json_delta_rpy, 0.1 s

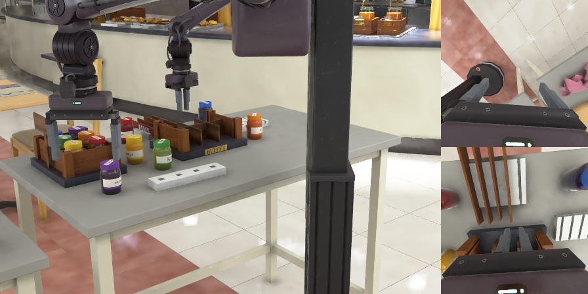R 355 -544 111, -1 1 -100, -74 -68 0, 18. L 402 421 244, 0 0 -100, 100 -2 0, 110. Base. Camera 45 1484 586, 8 -95 -29, -100 -8 -2

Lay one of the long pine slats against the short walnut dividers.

{"right": {"position": {"x": 26.9, "y": -5.6, "z": -9.1}}, "left": {"position": {"x": -0.4, "y": -0.2, "z": 0.2}}}
